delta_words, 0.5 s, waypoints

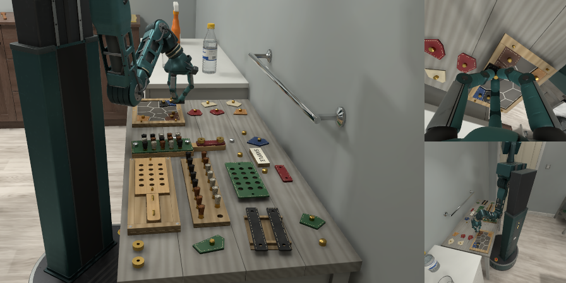R -99 493 1389, 0 100 -1, -98 0 -18, 8, tips 0 -11 152, 11 6 152, -12 7 151. Base. Camera 576, 2 43 90, 100 -5 0

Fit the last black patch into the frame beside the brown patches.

R left 30 down 41 away 34 ccw 4 tipleft 1 close 8t500504498i494494497m504498498 B500500500
